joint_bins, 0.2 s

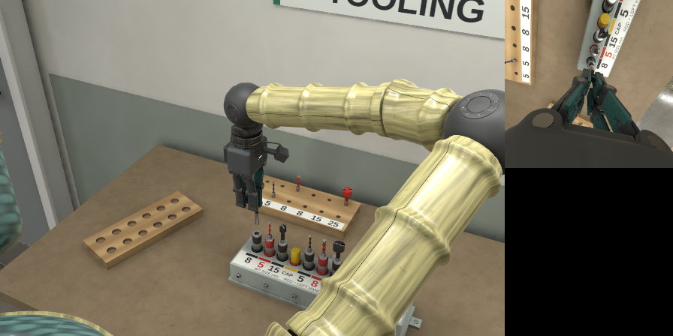R joints 132 47 47 108 -66 -74 -13, 709 -274 195, -1 0 -100, -86 52 0, 6. Torso joints 623. Base. Camera -268 -241 942, 83 -4 -56, -5 -100 -2

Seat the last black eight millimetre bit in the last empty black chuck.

128 128 128 128 128 129 128 0 128 128 128 128
